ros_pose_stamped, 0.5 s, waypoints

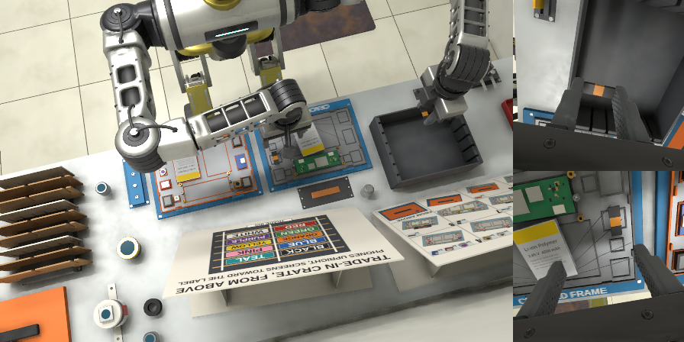R 320 65 47, 0 0 -100, 5 -100 0, 76. L 362 395 99, 0 0 -100, 100 -1 0, 33. Base. Camera 668 -67 989, -29 5 -96, 25 97 -2
right_pose: {position: {x: 0.3196, y: 0.0649, z: 0.0467}, orientation: {x: 1.000, y: 0.026, z: 0.000, w: 0.001}}
right_gripper: {position: 0.0761}
left_pose: {position: {x: 0.3617, y: 0.3947, z: 0.0992}, orientation: {x: -0.710, y: -0.704, z: -0.002, w: 0.000}}
left_gripper: {position: 0.0332}
base: {forward: 0.0000, left: 0.0000, turn_left: 0.000}

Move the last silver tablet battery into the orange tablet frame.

right_pose: {position: {x: 0.3233, y: 0.1184, z: 0.0426}, orientation: {x: 0.999, y: 0.038, z: 0.003, w: 0.001}}
left_pose: {position: {x: 0.3617, y: 0.3946, z: 0.0993}, orientation: {x: -0.710, y: -0.704, z: -0.001, w: 0.000}}
left_gripper: {position: 0.0292}
base: {forward: -0.0001, left: 0.0000, turn_left: 0.000}
